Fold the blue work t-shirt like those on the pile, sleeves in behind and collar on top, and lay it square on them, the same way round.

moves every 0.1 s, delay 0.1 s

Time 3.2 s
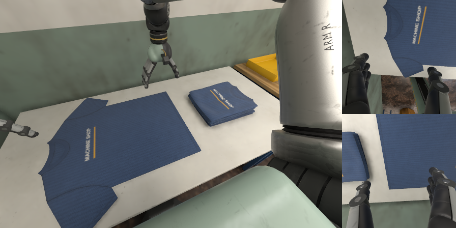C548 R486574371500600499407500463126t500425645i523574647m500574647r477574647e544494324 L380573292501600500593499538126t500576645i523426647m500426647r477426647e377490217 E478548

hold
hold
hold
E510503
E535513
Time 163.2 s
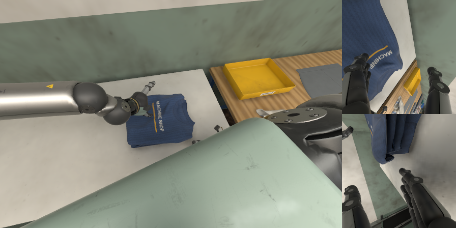C560 R529657293409541492541591504094t500401630i523509655m500513656r477509656e625555302 L472617338527569567529428563126t500576645i523426647m500426647r477426647e380541277 E475560

R491501499500499500500 L510502499498513501500
R491501498500499499500 L511502498498513501500
R492502498500499499500 L511501498498513501500
R492502499 L511501498498514501500
R491501499500499499500 L511501498498514501500
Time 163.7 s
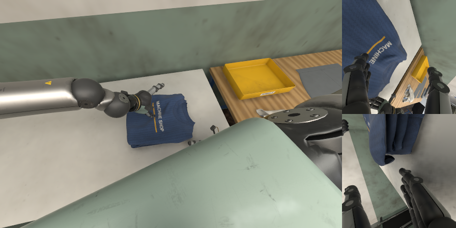C560 R524658293409541491541591504094t500401630i523509655m500513656r477509656e624558304 L478618337540572556545431557126t500576645i523426647m500426647r477426647e379542276 E475560

R490501499 L511501498498514501500
R491500499501499499500 L511500498497515501500
R490500499501498499500 L510500497497515501500
R489500499 L510499497498515501500
R489500500500499500500 L510499497498515500500
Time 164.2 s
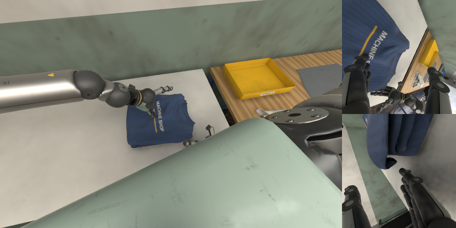C560 R519659293410543489542590506094t500401630i523509655m500513656r477509656e622561306 L484619336552576540561434545126t500576645i523426647m500426647r477426647e381542278 E475560

R489500500500499500500 L509499497499516499500e505498504
R489499500 L508500495500517496500e500502500
R489499499500499499500 L507500494500517494500
R489500499500498499500 L507500493500517493500
R490500500 L507498493501518493500
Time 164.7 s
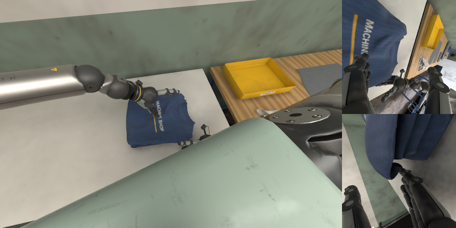C560 R514658293411543487543590506094t500401630i523509655m500513656r477509656e621563307 L489618334565572523567431527126t500576645i523426647m500426647r477426647e381542278 E475560

R491500501500499500500 L507499492501518493500
R492499501500499500500 L508499492501517493500
R493497501 L508499491501517493500
R493495501 L507498490500517493500
R494492501500500501500 L507499490500517493500
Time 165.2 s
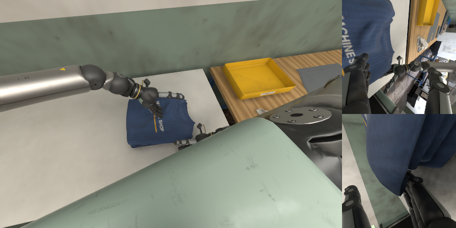C560 R509658294411543485543590507094t500401630i523509655m500513656r477509656e619565309 L494617329579561498561421503126t500576645i523426647m500426647r477426647e384546280 E475560

R495490501 L508499491501517493500
R496491500500500501500 L508499491501516493500
R497492500500500502500 L508499491500516494500
R498492499500500503500 L507500491500515496500
R498492499500500503500 L508500492500515497500
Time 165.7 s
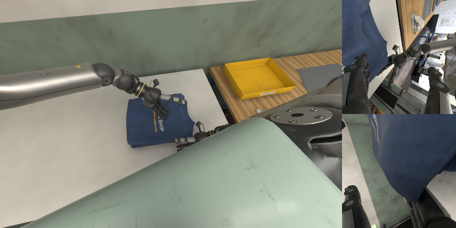C560 R507654295410541485540591507094t500401630i523509655m500513656r477509656e620564309 L498617325581553476551415486126t500576645i523426647m500426647r477426647e390548285 E475560

R498492499500500503500 L508500492500514499500
R498492499 L508501491500513500500
R498493499500500502500 L507502491500512500500
R498493499499500503500 L507501492501512500500
R499494500 L507502492501511500500
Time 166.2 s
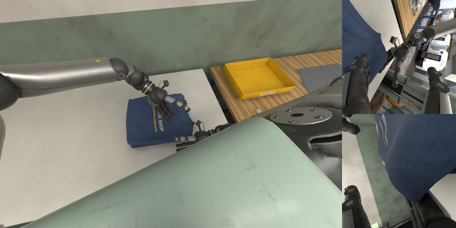C560 R506650295408536485536593506094t500401630i523509655m500513656r477509656e620563308 L502618321574551456544414474126t500576645i523426647m500426647r477426647e401545292 E475560

R499494500500500502500 L508502491500511500500
R498494500 L507503492500510500500
R498494500500501502500 L506502493500509500500
R498494500 L505502492500509500500
R499495499500500502500 L505502492500509500500
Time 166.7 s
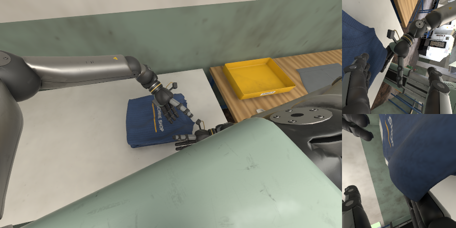C560 R505646295407533485532594505094t500401630i523509655m500513656r477509656e621562307 L506620317563551442538414465126t500576645i523426647m500426647r477426647e415542297 E475560

R499495500500500502500 L505503493500508500500
R499496500 L505502494500507500500
hold
hold
hold
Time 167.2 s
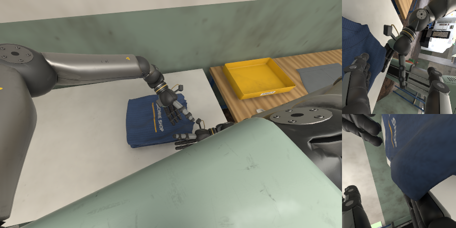C560 R505645296406531485531595505094t500401630i523509655m500513656r477509656e621561307 L507621315557551436534414462126t500576645i523426647m500426647r477426647e422542299 E475560

hold
R499499499
L501501497
L501504495
L501506493
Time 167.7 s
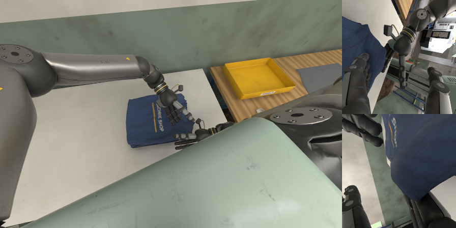C560 R505645296406531485531595505094t500401630i523509655m500513656r477509656e621561307 L508621314557551436534414462126t500576645i523426647m500426647r477426647e422542299 E475560

L500507492
R499499499500501500500 L501507491
R499499500 L501507490
R499500501500501500500 L501506490
R499500502 L501504491
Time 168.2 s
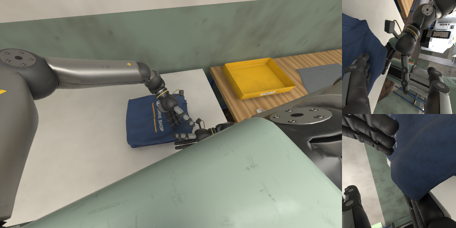C560 R505645297406531487531595504094t500401630i523509655m500513656r477509656e621562307 L509626310557551436534414462126t500576645i523426647m500426647r477426647e421544299 E475560

R499500502500501501500 L501503494
R499500503500502501500 L500501497
R499500503
R499499503500501500500 L499499498
R499499503500502500500
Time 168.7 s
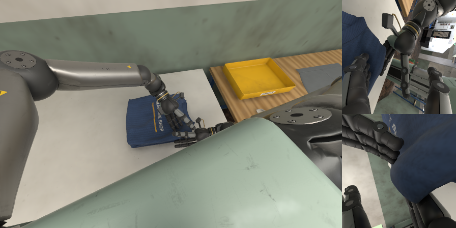C560 R504645299405530489530595503094t500401630i523509655m500513656r477509656e620562308 L509627308557551436534414462126t500576645i523426647m500426647r477426647e420545298 E475560

R499500504
R499500504500502500500
R499499504
R498499503500502501500
R498499504
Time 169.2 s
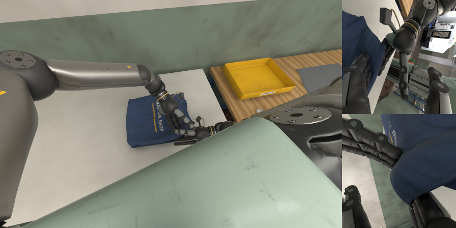C560 R504645301405529492529596502094t500401630i523509655m500513656r477509656e620563308 L509627308557551436534414462126t500576645i523426647m500426647r477425647e420545298 E475560

R499500503501502500500
R499499504
R498499504500502500500e497500504 Lr500501499
R498499504
R498499504500502500500
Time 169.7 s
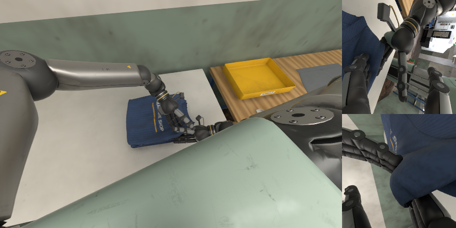C560 R503646304404529495529596502094t500401630i523510655m500513656r477509656e620563309 L509627309557551436534414462126t500576645i523426647m500425647r477426647e420545299 E475560

R499499504 Lm500501500
R499499504501501500500 L500499498
R499499503501501500500
R498499503500502500500
R498499503
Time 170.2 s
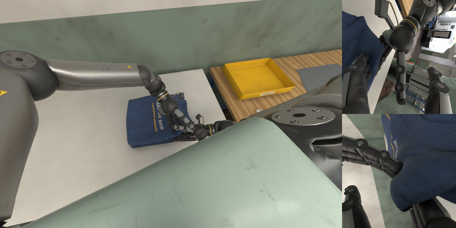C560 R503646306404529498529596501094t500401630i523510655m500513656r477509656e619564309 L509627309557552436534414462126t500576645i523426647m500426646r477427646e420545299 E475560

R499500502500501500500
R499499502 Li500500499
R499499502501501500500
hold
Lm500501501r500499501
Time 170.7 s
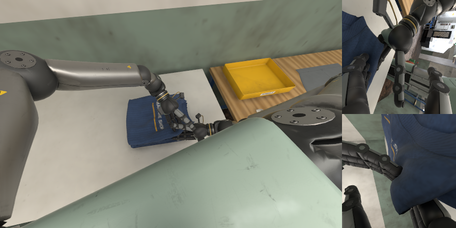C560 R503646308404529499529596500094t500401630i523510655m500513656r477509656e619564309 L509627309557552436534414461126t500576645i523426646m500426646r477427646e420545299 E475560

hold
hold
Lm500502501
Li500500501
L500500497
L500500496
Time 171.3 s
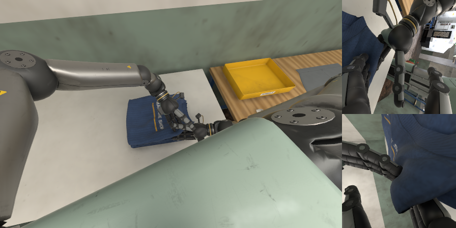C560 R503646308404529499529596500094t500401630i523510655m500513656r477509656e619564309 L509627308557552436534414461126t500576645i523425646m500426647r477426647e420545298 E475560

L500500495
R499499500 L500499495i500501500
R499499501 L501499494
R500499501500501500500 L501500494m500501500
L501500494i500502500
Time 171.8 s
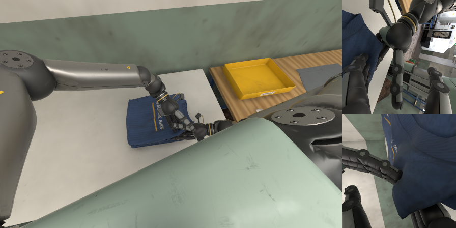C560 R502646308404529500529596500094t500401630i523511655m500513656r477509656e619564309 L509627307557552436534414461126t500576645i523425646m500426647r477426647e420544298 E475560

R499499500 L501500494
L501500493i500502501
R499498501 L501500493
R499498501 L501500494
L501500494499501500500i500504502m500500499
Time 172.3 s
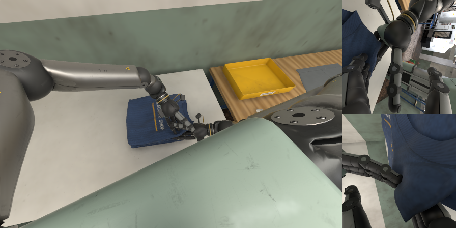C560 R503646308404529500529596499094t500401630i523512656m500513656r477509656e619564309 L509627305557552437535415461126t500576645i523424646m500427647r477426647e419544298 E475560

R499498501 L501500493
R499498501 L501499493i500505502m500499500
L499493496m500499500
R499498500501500499500 L498488499
L496486501499498499500
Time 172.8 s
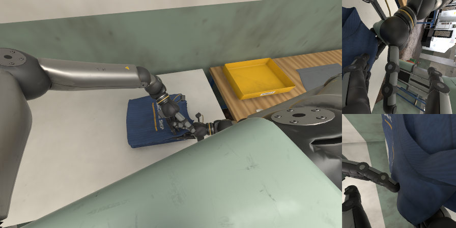C560 R502646309404529501529596500094t500401630i523510655m500513656r477509656e619564310 L509625304557552436535415461126t500576645i523428647m500426646r477426647e418543298 E475560

L494486503499496499500i500499499
R499500498500500500500 L492486506500495500500i500498499
L491487509500494500500
R500500499 L491489510500495500500
L490492511500495500500i500499500
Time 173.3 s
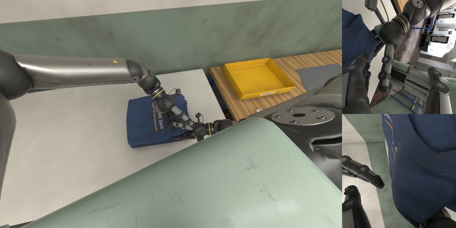C560 R502646309404529501529596500094t500401630i523509655m500513656r477509656e619564310 L506618308562552441538414465126t500576645i523427647m500426646r477426647e410540295 E475560

L491494512500496500500
L491497510500497500500
L495498505500498500500
L498499501
hold
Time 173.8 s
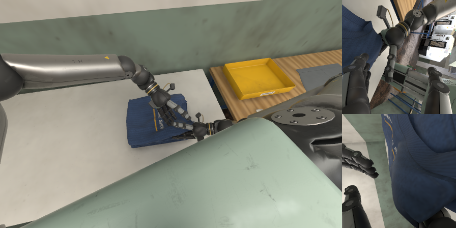C560 R502646309404529501529596500094t500401630i523509655m500513656r477509656e619564309 L503616313565552444539414467126t500576645i523426647m500426646r477426647e408540294 E475560

hold
R502499499 L495498500500499500500
R504499499 L491496501500497500500
R505500499 L488495502501496501500
R505500499 L488495502501495501500
R506499500 L487494503501495501500
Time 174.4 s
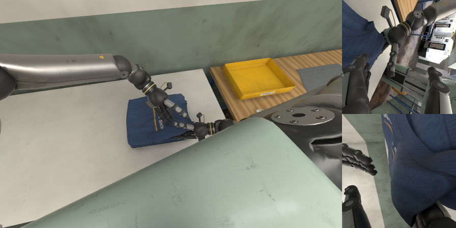C560 R504646309404529501529596500094t500401630i523509655m500513656r477509656e620563309 L499615314567553448542415468126t500576645i523426647m500426646r477426647e403539292 E475560

R507499500 L486494503501495501500
R508499500500499500500 L484494504501495501500
R508500500 L483494504500494501500
R508500501 L483493503500494501500
R508499501 L482494503501494501500
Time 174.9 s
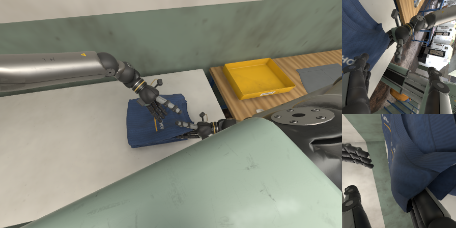C560 R508646310404529500529596500094t500401630i523509655m500513656r477509656e621561307 L492613317571554455546416471126t500576645i523426647m500426646r477426647e396537288 E475560

R509499501 L481494503502493501500
R510499500 L481494503501493502500
R509499500 L480495502501493502500
R510500500 L479495501501493501500
R510500500500499500500 L478496500501493501500
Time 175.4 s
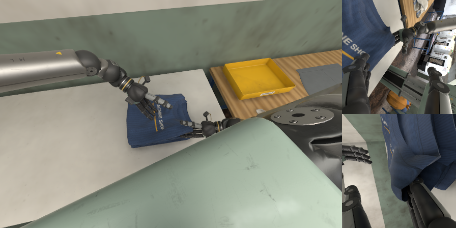C560 R513646311404529500529596500094t500401630i523509655m500513656r477509656e623558305 L482610319574557465552418476126t500576645i523426647m500426646r477426647e386534281 E475560

R510499501 L478496500500493502500
R510499501 L478497500500493502500
R511500501 L478496500500493502500
R511500500500499500500 L477496499500493502500
R510499500 L476497500500493502500
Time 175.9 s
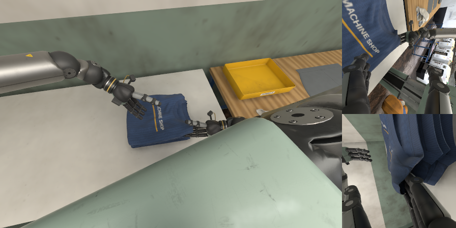C560 R519646312404529499529596500094t500401630i523509655m500513656r477509656e624555303 L471608320577559476557420483126t500576645i523426647m500426646r477426647e377533272 E475560

R510499500 L477497499501493502500
R510500501500499500500 L477496499501493503500
R511500501 L476497499500493503500
R510499501 L477497499500493502500
R510499500501499500500 L477497499500493502500
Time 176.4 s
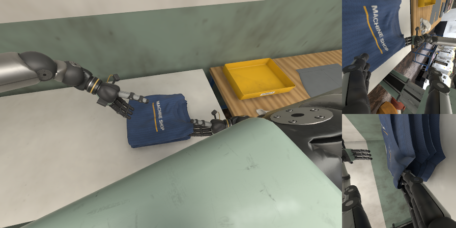C560 R526646313404529497529596500094t500401630i523509655m500513656r477509656e625552301 L457607321576563487563423492126t500576645i523426647m500426646r477426647e369530260 E475560

R510499500 L477497498500493502500
R510500500 L477498498500494502500
R510500500500499500500 L477498498501494502500
R509500500 L478497498501493502500
R509499501 L479498497500493502500
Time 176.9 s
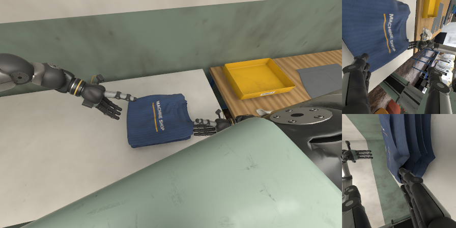C560 R531646314404529496529596501094t500401630i523509655m500513656r477509656e626551300 L446606321575566496566425499126t500576645i523426647m500426646r477426647e364529253 E475560

R508499500 L480499496500494502500
R509499500500499500500 L479498496500494502500
R508500500 L480498497500495501500
R508500500 L481499496500495501500
R507499500 L483499496500495502500
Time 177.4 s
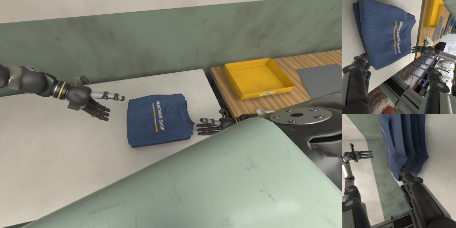C560 R536646315404529495529596502094t500401630i523509655m500513656r477509656e627549299 L434605320573568506568427507126t500576645i523426647m500426646r477426647e360529242 E475560

R507499500 L484498496500495502500
R506499500500499500500 L485499496501496501500
R506500500 L485500496500496501500
R505500500 L486499496500496501500
R504499499 L489499497500497501500
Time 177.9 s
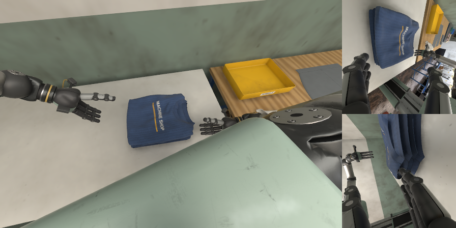C560 R540646315405529494529596502094t500401630i523509655m500513656r477509656e627548299 L425605319570570512569429513126t500576645i523426647m500426646r477426647e358529235 E475560

R503499499 L494499498500498501500
hold
hold
hold
hold
R499497500500499500500
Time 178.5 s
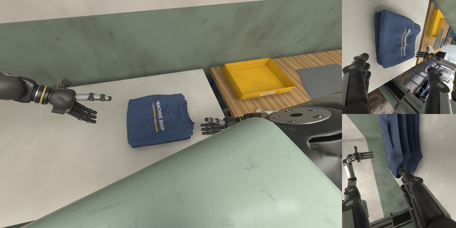C560 R541646315405529494529596502094t500401630i523509655m500513656r477509656e627548298 L423605318569571514569429515126t500576645i523426647m500426646r477426647e357529234 E475560

R499494502
R499492503
R499492504500499499500
R498491504
R498490505501498500500
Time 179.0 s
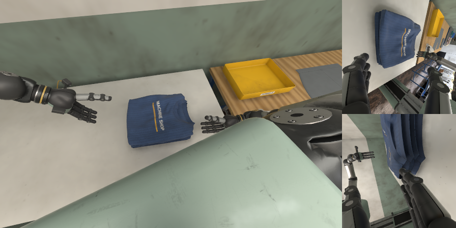C560 R540644317405530493530596502094t500401630i523509655m500513656r477509656e627546297 L423605318569571514569429515126t500576645i523426647m500426646r477426647e357529234 E475560

R499489506501498500500
R499489507500498500500
R498489507500498499500
R498489507500498499500
R498491508500498500500
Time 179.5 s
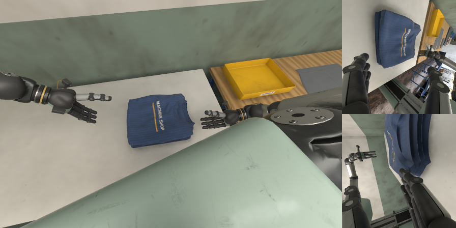C560 R540638321405530490530595503094t500401630i523509655m500513656r477509656e628543296 L423605318569571514569429515126t500576645i523426647m500426646r477426647e357529234 E475560

R497492509500498500500
R496494510
R496495510500499500500
R494496510500498500500
R492495510
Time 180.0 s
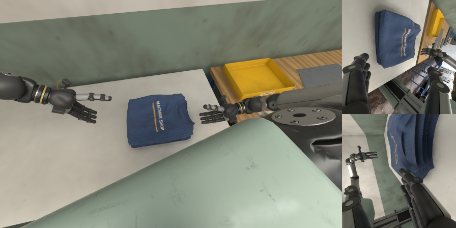C560 R538635327406531487530595504094t500401630i523509655m500513656r477509656e628543297 L423605318569571514569429515126t500576645i523426647m500426646r477426647e357529234 E475560

R490496510500499500500
R487496510501498500500
R485496510
R483496510500499500500
R481496510500499500500
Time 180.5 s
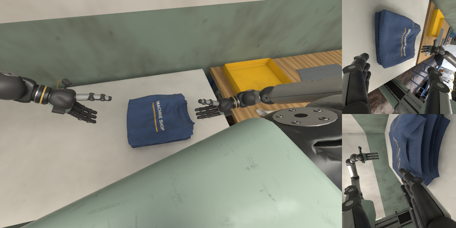C560 R531633333406531484530595505094t500401630i523509655m500513656r477509656e626547300 L423605318569571514569429515126t500576645i523426647m500426646r477426647e358529234 E475560

R480496510500498500500
R479496510
R479497511500499500500
R479498510500498500500
R478497510
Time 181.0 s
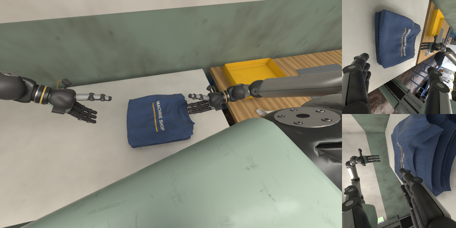C560 R521632338407530481530595506094t500401630i523509655m500513656r477509656e624551305 L423605318569571514569429515126t500576645i523426647m500426646r477426647e358529234 E475560

R478497510501499499500
R478498510501499499500
R479499509500498500500
R480499510
R481499510500499500500e487508517
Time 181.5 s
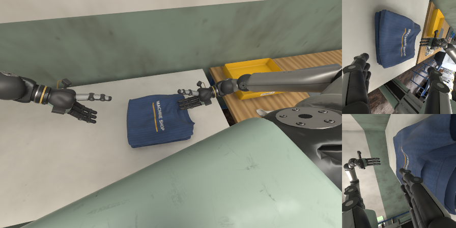C560 R510631344407531478530595507094t500401630i523509655m500513656r477509656e619558312 L423605318569571514569429515126t500576645i523426647m500426646r477426647e358529234 E475560

R481499510500498500500e487507516
R481499510
R480501510500499500500
R480500510500499501500 L500499498
R480501510500498501500
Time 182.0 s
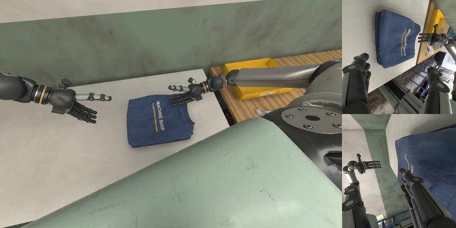C560 R498631351408530475529595508094t500401630i523509655m500513656r477509656e611564321 L423605318569571514569429515126t500576645i523426647m500426646r477426647e358529233 E475560

R481502509
R483502509500499500500
R485503508501499500500
R487503507501499500500
R489503505500499500500
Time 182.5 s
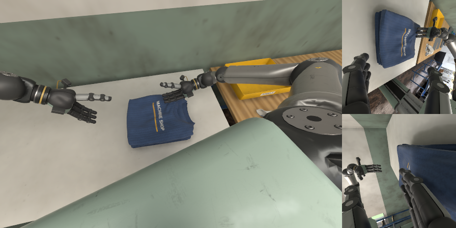C560 R489633356408529473528596508094t500401630i523509655m500513656r477509656e605568326 L423605318569571514569429515126t500576645i523426647m500426646r477426647e358529233 E475560

R491503504500499500500
R493504503500499500500
R495506503
R497510502
R498512502
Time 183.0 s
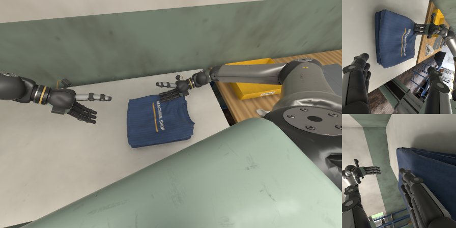C560 R485636358409529471528596509094t500401630i523509655m500513656r477509656e599571330 L423605318569571514569429515126t500576645i523426647m500426646r477426647e358529233 E475560

R498512501
R498511501
R498509502
R499507503
R499506503
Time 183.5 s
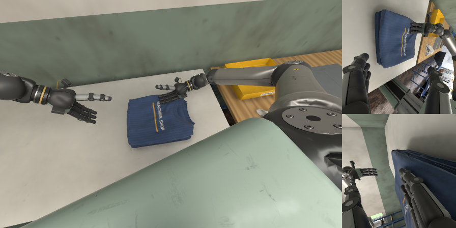C560 R484642360409529471528596509094t500401630i523509655m500513656r477509656e596574331 L423605318569571514569429515126t500576645i523426647m500426646r477426647e358529233 E475560

R499505503
hold
R500501500
hold
hold
hold
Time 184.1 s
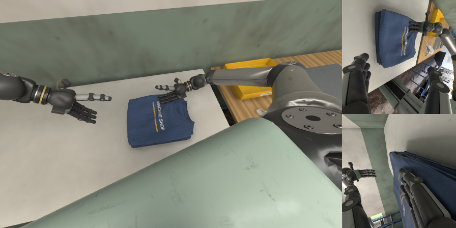C560 R483644362409530471528596509093t500401630i523509655m500512656r477509655e594575332 L423605318569571514569429515126t500576645i523426647m500426646r477426647e358529233 E475560

R501493500
R501485500
R501482501
R502481500
R507482501
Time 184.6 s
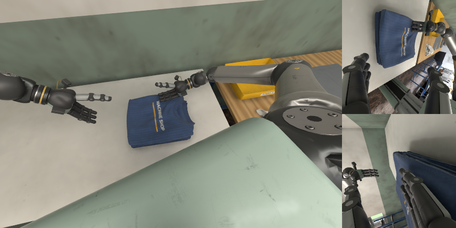C560 R484638362409530471528596509094t500401630i523509655m500513656r477509656e597572331 L423605318569571514569429515126t500576645i523426647m500426646r477426647e358529233 E475560

R513483502
R519484504
R525486505500500499500
R528490505
R528493504501499499500
